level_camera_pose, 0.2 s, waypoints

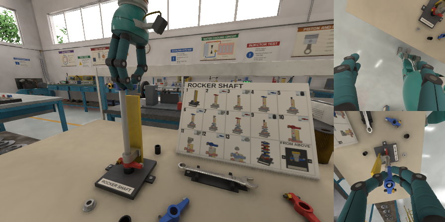R -88 12 305, -13 99 1, -45 -5 -89, 5, tips 0 -11 144, 12 10 146, -12 12 147. L -366 -60 102, -1 100 0, 100 1 7, 126, tips 0 75 145, 12 -74 147, -12 -74 147. Base. Head 5 15. Camera 283, 0 26 97, 100 0 0
R478503326487599501455495411005t500500500i500500500m500500500 L409485275499600500600501507126t500500500i500500500m500500500 B500500500 E500500

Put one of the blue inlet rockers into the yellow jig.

R478504326487599501455495411000t500528483i500478488m500477488
